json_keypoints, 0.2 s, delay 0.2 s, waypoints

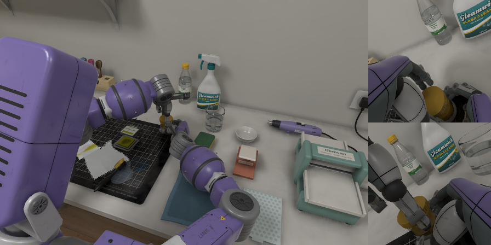R 736 -13 30, 37 83 -42, 90 -43 -5, 42, tips 15 15 124, 23 70 125, 6 72 125, -10 43 56. L 735 -8 75, 0 0 -100, -90 -44 1, 64, tips 15 -8 124, 24 -86 126, 6 -86 126, -10 -40 66. Camera 4 -328 654, 76 25 -60, 33 -94 2
{"right": {"points": [692.0, -112.0, 80.5, 708.6, 0.6, 31.4, 764.3, -25.8, 28.6], "thumb": [15.2, 14.7, 124.4], "index": [23.4, 70.5, 125.3], "middle": [6.1, 72.3, 124.8], "ring": [-10.0, 42.7, 55.7]}, "left": {"points": [735.2, -7.4, 195.3, 697.3, -26.4, 75.5, 772.2, 10.6, 75.1], "thumb": [15.2, -7.6, 124.4], "index": [24.1, -86.3, 125.7], "middle": [6.1, -86.0, 125.7], "ring": [-10.1, -40.1, 65.9]}}

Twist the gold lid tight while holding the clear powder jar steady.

{"right": {"points": [691.8, -112.4, 80.8, 714.8, -2.8, 31.4, 757.7, -23.1, 29.2], "thumb": [17.7, 47.9, 116.3], "index": [21.8, 54.2, 121.1], "middle": [5.4, 56.9, 119.8], "ring": [-10.0, 41.9, 56.2]}, "left": {"points": [735.4, -8.3, 194.5, 701.7, -24.9, 74.8, 767.7, 7.5, 74.3], "thumb": [15.2, -12.6, 124.4], "index": [24.1, -83.3, 125.7], "middle": [6.1, -81.0, 125.7], "ring": [-10.2, -40.2, 65.6]}}
